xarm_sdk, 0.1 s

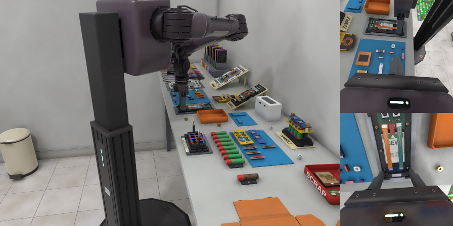R 310 28 879, 0 0 -100, -55 -83 0, 71. L 424 189 934, -38 -57 -73, -83 56 0, 0. Base. Camera -562 -950 1391, 58 72 -39, 77 -64 -3
right.set_servo_cartesian([310.4, 28.4, 879.4, 179.7, 0.1, -33.5])
right.set_gripper_position(547)
left.set_servo_cartesian([424.2, 188.8, 933.5, -179.9, -43.2, -124.0])
left.set_gripper_position(0)
base.move(0.0, 0.0, 0.0)

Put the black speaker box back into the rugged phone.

right.set_servo_cartesian([310.4, 28.4, 876.9, 179.7, 0.1, -33.5])
right.set_gripper_position(472)
left.set_servo_cartesian([424.2, 188.7, 933.6, -179.9, -43.2, -124.0])
base.move(-0.2, -0.2, 0.0)
